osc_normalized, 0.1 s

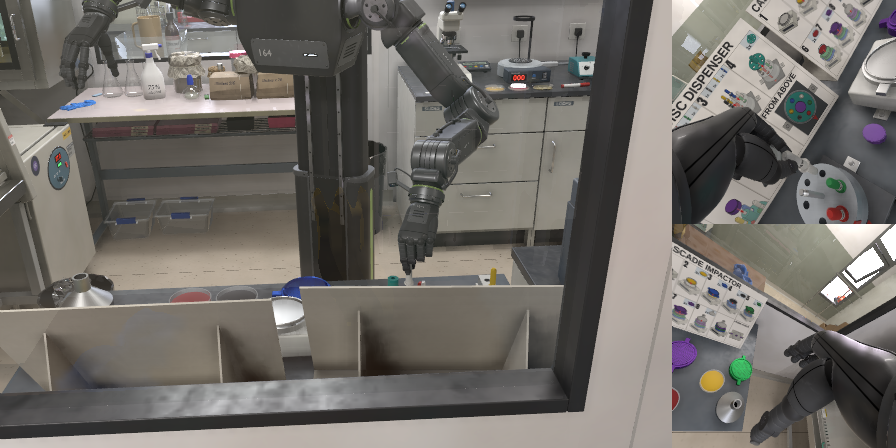R 531 -202 464, 0 0 -100, 100 0 0, 81, tips 13 -10 103, 18 89 104, 3 90 105, -11 90 102, -24 88 86. L 481 403 143, -1 0 -100, -100 1 1, 0, tips 12 -32 104, 13 -51 105, 6 -38 53, -8 -35 48, -18 -34 43. Base. Camera 1489 696 718, -83 -36 -42, -39 92 -3

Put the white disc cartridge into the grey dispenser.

[-0.003, 0.000, 0.001, 0.000, 0.000, 0.000, -1.00, 0.000, 0.000, 0.000, 0.000, 0.000, 0.000, 0.000, 0.000, 0.000, 0.000, 0.000, 0.000, 0.000, 0.000, 0.000, 0.000, 0.002, -0.037, 0.000, 0.000, 0.000, 0.99, 0.000, 0.000, 0.000, 0.000, 0.000, 0.000, 0.000, 0.000, 0.000, 0.000, 0.000, 0.000, 0.000, 0.000, 0.000, 0.000, 0.000, 0.000]
